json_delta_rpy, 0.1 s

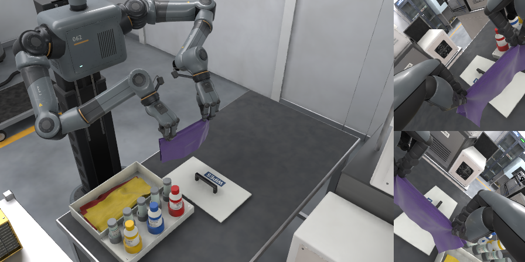R 556 -1 220, 2 0 -100, 99 12 2, 0, tips 17 36 124, 23 47 124, 6 46 124, -14 42 56. L 563 164 221, 1 0 -100, -97 25 -1, 0, tips 16 -37 124, 24 -48 124, 6 -46 124, -14 -43 56. Base. Camera 1351 -598 1039, -58 52 -63, 67 74 0

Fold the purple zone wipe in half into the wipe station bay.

{"base": {"forward": 0.6, "left": 0.0, "turn_left": 0.0}}
